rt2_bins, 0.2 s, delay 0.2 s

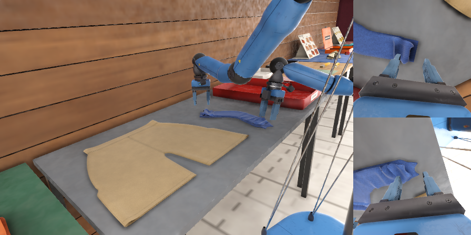R 317 19 53, -1 24 -97, -99 12 4, 56. L 638 152 73, 0 0 -100, 63 77 0, 60. Base. Camera -341 856 458, 82 -45 -36, -51 -86 -8

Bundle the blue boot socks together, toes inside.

0 128 129 124 106 120 128 103 128 128 128 128 128 128 92 128 128 128
